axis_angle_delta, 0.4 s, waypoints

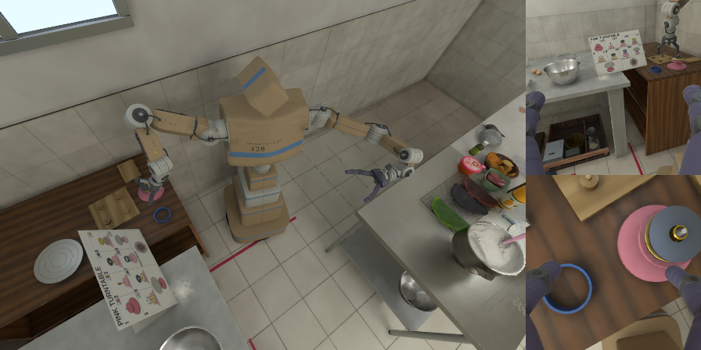R 131 -619 129, -11 -44 -89, -98 20 3, 99, tips 0 -58 146, 0 58 146. L 436 292 368, 8 -99 -7, -100 -7 -5, 126, tips 0 75 146, 0 -74 147. Base. Camera 786 -300 1235, -48 20 -85, 27 96 7

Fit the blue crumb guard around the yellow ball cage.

right position: 5.3 1.5 -3.3; rotation: 0.22 -0.06 0.97 17.4; gripper: 9.9; thumb: 0.0 0.0 0.0; index: 0.0 0.0 0.0
left position: 0.0 0.0 0.0
base: 0.0 0.0 0.0
